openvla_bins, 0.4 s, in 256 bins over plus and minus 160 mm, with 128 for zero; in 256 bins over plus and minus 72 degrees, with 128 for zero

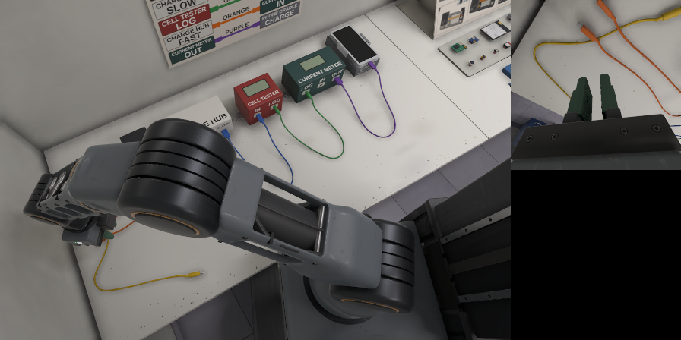R -330 130 710, 2 43 90, 4 -90 42, 15. Base. Camera 793, -1 -43 -90

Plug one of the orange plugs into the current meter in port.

103 116 134 127 106 80 42 128 128 128
